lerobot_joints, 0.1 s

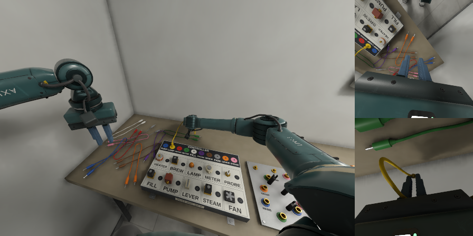R joints 71 40 -92 74 -158 65 94, 666 -353 67, 67 -46 -59, 56 83 0, 11. L joints 105 29 -92 95 -76 94 -114, 459 96 257, 0 0 -100, 0 100 0, 22. Torso joints 440. Base. Head -20 34. Camera 112 -30 536, 78 -28 -56, -34 -94 0
{"right_j1.pos": 71.2, "right_j2.pos": 39.8, "right_j3.pos": -92.4, "right_j4.pos": 74.5, "right_j5.pos": -158.1, "right_j6.pos": 64.7, "right_j7.pos": 93.7, "right_grip.pos": 10, "left_j1.pos": 105.2, "left_j2.pos": 29.0, "left_j3.pos": -91.9, "left_j4.pos": 95.3, "left_j5.pos": -76.5, "left_j6.pos": 94.3, "left_j7.pos": -113.5, "left_grip.pos": 20, "t1.pos": 440.2, "forward.pos": 0.0, "left.pos": 0.0, "turn_left.pos": 0.0, "pan.pos": -20.2, "tilt.pos": 34.4}

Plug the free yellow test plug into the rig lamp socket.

{"right_j1.pos": 68.5, "right_j2.pos": 38.0, "right_j3.pos": -92.7, "right_j4.pos": 70.9, "right_j5.pos": -160.5, "right_j6.pos": 62.2, "right_j7.pos": 95.8, "right_grip.pos": 5, "left_j1.pos": 105.2, "left_j2.pos": 29.0, "left_j3.pos": -91.9, "left_j4.pos": 95.3, "left_j5.pos": -76.5, "left_j6.pos": 94.3, "left_j7.pos": -113.5, "left_grip.pos": 20, "t1.pos": 440.2, "forward.pos": 0.0, "left.pos": 0.0, "turn_left.pos": 0.0, "pan.pos": -20.2, "tilt.pos": 34.3}
